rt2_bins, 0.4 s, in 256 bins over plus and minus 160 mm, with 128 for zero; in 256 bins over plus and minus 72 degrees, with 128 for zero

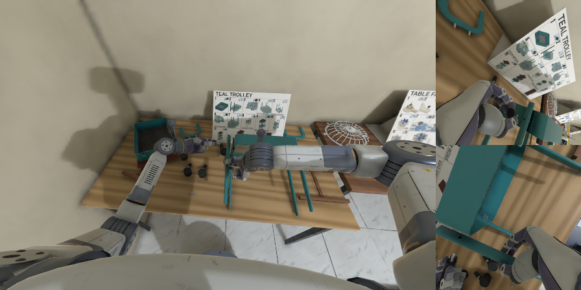R 476 -12 148, 34 78 -53, 8 -58 -81, 16, tips 15 29 124, 24 60 126, 6 61 125, -10 43 56, -22 42 51. L 581 65 160, 3 -100 -3, -75 -4 66, 14, tips 16 -31 124, 24 -60 125, 6 -61 125, -10 -43 55, -22 -42 50. Base. Head 5 49. Camera 128 6 678, 65 5 -76, 8 -100 0

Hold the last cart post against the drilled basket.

0 128 121 128 129 130 128 252 128 128 128 128 128 128 128 128 128 128 128 128 128 128 128 128 128 128 128 128 128 255 127 128 128 128 128 128 128 128 128 128 128 128 128 128 128 128 128 128 128 128
